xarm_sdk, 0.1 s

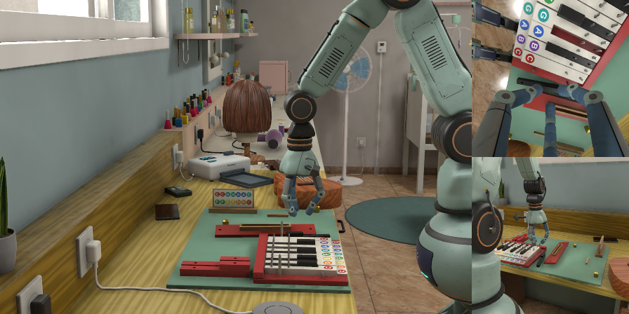R 341 17 100, -1 -1 -100, 99 -14 -1, 29, tips 0 -23 147, 19 11 146, -20 12 147. Base. Camera 371 1483 521, 8 -98 -20, -100 -8 -1
arm.set_servo_cartesian([340.8, 17.0, 99.7, -179.7, 0.7, 82.0])
arm.set_gripper_position(174)
arm.move_thumb(0.0, -23.0, 146.9)
arm.move_index(18.9, 11.2, 146.2)
arm.move_middle(-19.6, 11.5, 146.7)
base.move(0.0, 0.0, 0.0)

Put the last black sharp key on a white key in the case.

arm.set_servo_cartesian([343.3, 9.6, 100.7, -180.2, 0.2, 62.5])
arm.set_gripper_position(177)
arm.move_index(19.2, 11.5, 146.3)
arm.move_middle(-20.1, 11.7, 146.2)
